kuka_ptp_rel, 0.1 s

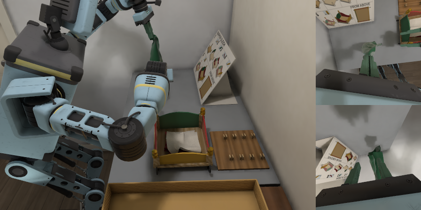R joints 115 43 -77 112 -84 50 -10, 519 -32 991, 21 75 -63, -97 25 -3, 47. L joints 147 34 -80 96 103 -102 30, 517 151 1137, 25 -6 -97, -55 -83 -9, 2. Torso joints 354. Base. Camera 351 -964 1527, 12 81 -58, 98 -20 -7

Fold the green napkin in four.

R: PTP_REL {A1 -1.27, A2 -0.13, A3 0.24, A4 0.68, A5 -0.77, A6 -2.42, A7 0.25}
R: GRIP(49.8)
L: PTP_REL {A1 -0.01, A2 0.50, A3 -0.01, A4 0.13, A5 -0.04, A6 0.01, A7 2.55}
L: GRIP(0.8)
